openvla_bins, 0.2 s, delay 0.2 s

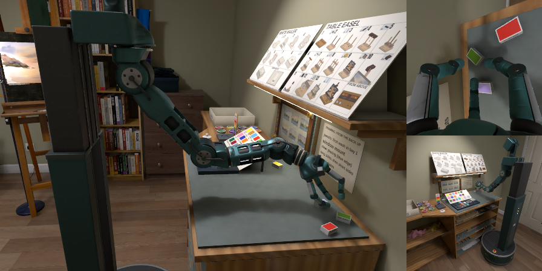R 432 210 856, 52 85 -7, -67 46 59, 43, tips 0 -30 152, 26 15 152, -25 15 152. Base. Camera 1361, 3 -95 -32

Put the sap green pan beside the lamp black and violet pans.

136 136 126 128 128 128 75 128 128 128 128 128 128 128 128 128 128 128 128
